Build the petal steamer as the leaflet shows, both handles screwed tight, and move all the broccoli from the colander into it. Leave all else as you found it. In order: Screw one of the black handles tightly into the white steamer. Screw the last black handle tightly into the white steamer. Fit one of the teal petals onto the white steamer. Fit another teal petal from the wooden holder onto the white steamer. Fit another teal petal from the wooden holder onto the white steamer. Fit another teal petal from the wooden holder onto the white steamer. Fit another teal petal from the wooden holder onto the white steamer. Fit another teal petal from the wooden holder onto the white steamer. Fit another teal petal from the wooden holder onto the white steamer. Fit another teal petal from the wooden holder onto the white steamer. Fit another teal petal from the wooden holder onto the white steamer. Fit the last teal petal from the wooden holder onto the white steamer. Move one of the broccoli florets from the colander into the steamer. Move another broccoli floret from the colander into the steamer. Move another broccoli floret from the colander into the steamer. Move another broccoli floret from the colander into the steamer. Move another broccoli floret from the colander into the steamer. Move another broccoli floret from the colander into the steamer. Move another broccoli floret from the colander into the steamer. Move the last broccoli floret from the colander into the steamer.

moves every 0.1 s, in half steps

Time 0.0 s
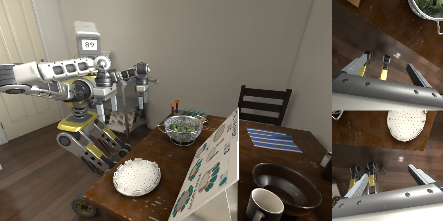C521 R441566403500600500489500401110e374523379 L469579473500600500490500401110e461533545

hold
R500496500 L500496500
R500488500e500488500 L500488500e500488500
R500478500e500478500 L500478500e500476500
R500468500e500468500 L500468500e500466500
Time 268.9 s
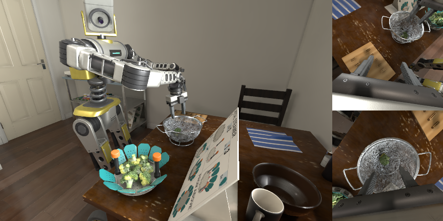C521 R521585445513599503583487555063e476520382 L529571511518576438404500472076e459530586

R496526499496472499500
R494542501494456501500e499508504
R492554504494446501500e502512511
R493564502494448501500
R496568502496458499500
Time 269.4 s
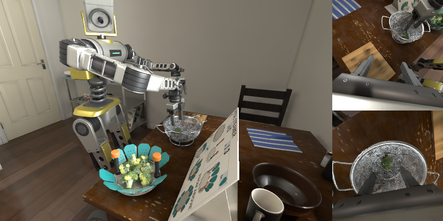C521 R519597446512599504555490583066e476524384 L529571511518576438404500472076e459530586

R502564501496476499500
R503556502498492499500
R505550504
R504544501
R504526501
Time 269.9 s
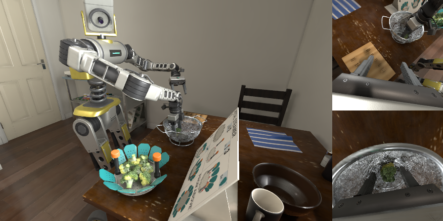C521 R520612446512599503546492588066e475531389 L529571511518576438404500472076e459530586

hold
hold
hold
R500498500500500500493
hold
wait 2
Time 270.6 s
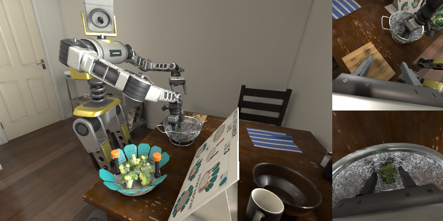C521 R520613446512599503546491588059e475532389 L529571511518576438404500472076e459530586

R500500500500500500493
hold
R500500500500500500493
hold
R500500500500500500493
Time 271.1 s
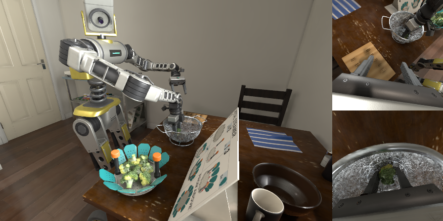C521 R520613446512599503546492588042e475532389 L529571511518576438404500472076e459530586

hold
R500500500500500500493
hold
R498486499500500500493
R497458498500500500504
R495426494
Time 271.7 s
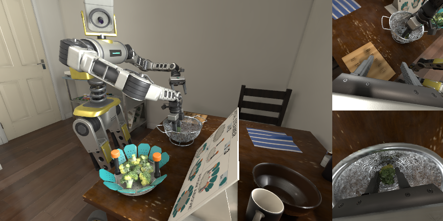C521 R520608446512599504546491588040e475530388 L529571511518576438404500472076e459530586

R493402485e506444465
R494400481e505442466
R497416483
R499446487
R502476494
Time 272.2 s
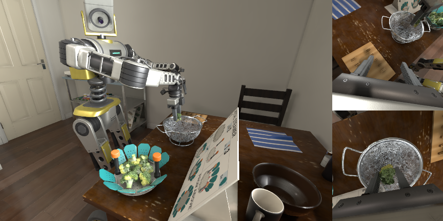C521 R519587442512599504546491588040e476518380 L529571511518576438404500472076e459530586

hold
R500500500
hold
R492498487500506500500
R479492465500514500500
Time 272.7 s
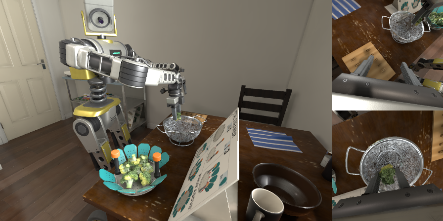C521 R518585440512599503549492587040e475517379 L529571511518576438404500472076e459530586

R463486436500526503500
R449482411502536504500
R441482395501542506500
R434484390499544504500e423478412
R433490389499544504500
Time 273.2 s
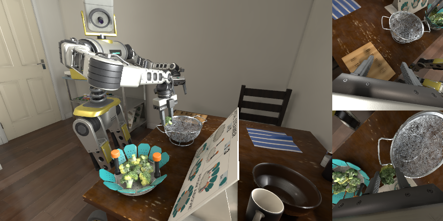C521 R503581414510600500576492564040e460514358 L529571511518576438404500472076e459530586

R433494389499544504500
R435498388501544506500
R435502388501544506500
R434506390499544504500
R435510393499544504500
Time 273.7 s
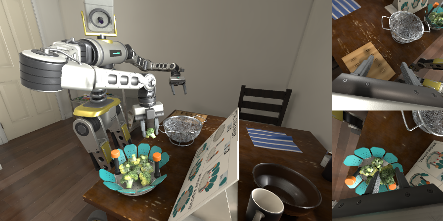C521 R485581385506600497596495528040e432511341 L529571511518576438404500472076e459530586

R444510404499540504500
R457510427499530504500
R473506456500518503500
R490502480499508502500
hold
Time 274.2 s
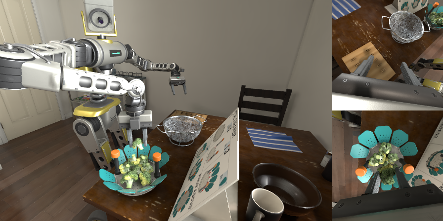C521 R477583371503600497600497508040e415509338 L529571511518576438404500472076e459530586

R500500500
hold
R500514493
R503540480
R503566472
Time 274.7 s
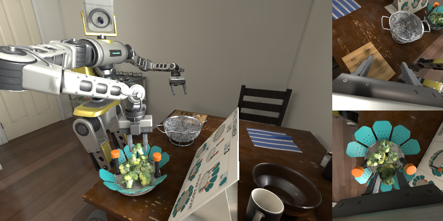C521 R477588368502600496600498508040e416510338 L529571511518576438404500472076e459530586

R504584474e516512502
R503584482
R503570490
R498546496
R496524499
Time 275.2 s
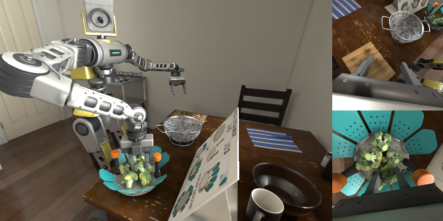C521 R478603365503600496600497508040e420513339 L528571512518576438404500472076e459530586

hold
R496520499502500501500
hold
hold
R496520499500500503514
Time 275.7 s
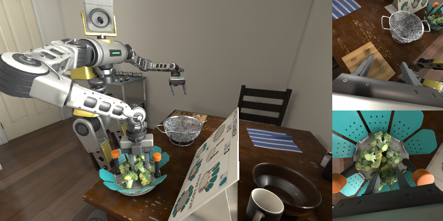C521 R478604365504600496600497508043e420514339 L528571512518576438404500472076e459530586

hold
hold
hold
R498484499
R500462500
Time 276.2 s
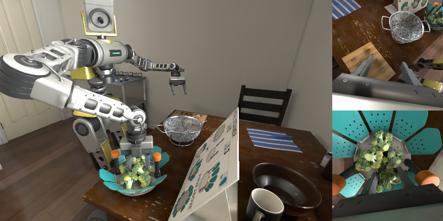C521 R478604364502600497600498508054e420514339 L529571511518576438404500472076e459530586

R500434500
R501406498
R502392487
R503394472
R503410465
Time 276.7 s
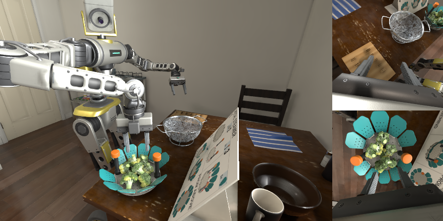C521 R478579360503600497600497509054e412507337 L529571511518576438404500472076e459530586

R502432470
R503458480
R501482491
hold
hold
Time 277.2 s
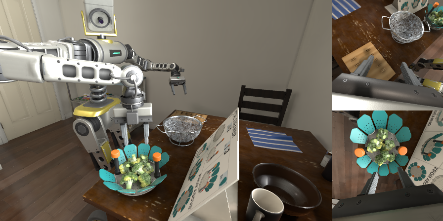C521 R478571357503600497600498508054e409505337 L529571511518576438404500472076e459530586

hold
hold
hold
hold
hold
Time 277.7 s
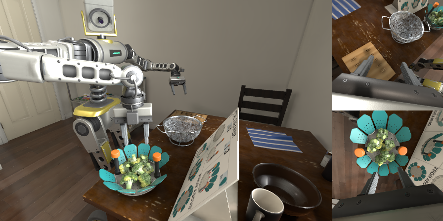C521 R478571357502600497600498508054e409505337 L529571511518576438404500472076e459530586

done
